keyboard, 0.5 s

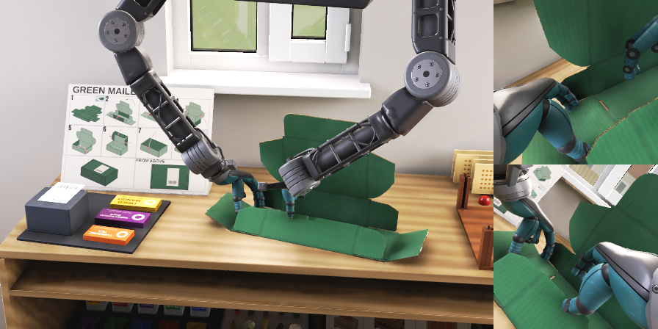R 114 796 1664, 2 94 34, 5 -34 94, 45, tips 16 18 125, 23 78 125, 6 78 125, -10 40 66. L 16 848 1742, 32 94 -13, -49 4 -87, 71, tips 15 -4 124, 24 -90 126, 6 -90 125, -10 -40 66. Base. Camera 867, 0 38 92, 100 -1 0

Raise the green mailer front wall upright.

R> d13 r8 s37 z25 thumb -2 -22 1 index 0 13 0 middle 0 13 0 L> z15 middle 0 -1 0
